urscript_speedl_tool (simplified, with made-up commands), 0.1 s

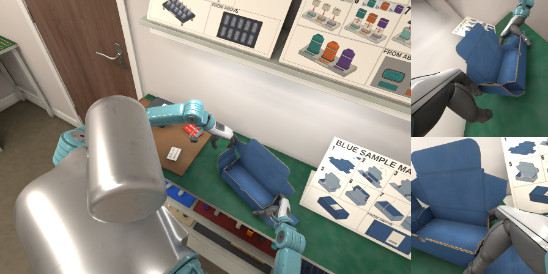R 263 889 458, -50 62 60, 77 0 64, 96, tips 5 -18 119, 20 110 121, 5 104 126. L 99 793 649, 8 99 8, -100 8 3, 42, tips 15 -16 124, 15 -69 124, 3 -76 125. Base. Camera 1741, 3 75 66, 100 -3 0

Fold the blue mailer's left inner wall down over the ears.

right: speedl(in_tool([0.000, 0.000, 0.000, 0.00, 0.00, 0.00]), a=5)
right: rq_move(0)
right: set_thumb([0.002, -0.009, 0.002])
right: set_index([-0.001, 0.010, 0.006])
right: set_middle([0.000, 0.000, 0.000])
left: speedl(in_tool([0.025, -0.072, 0.055, 0.10, -0.01, 1.41]), a=5)
left: rq_move(127)
left: set_thumb([0.000, 0.000, 0.000])
left: set_index([0.001, -0.017, 0.005])
left: set_middle([0.000, 0.000, 0.000])
set_base([-0.001, -0.002, -0.01])
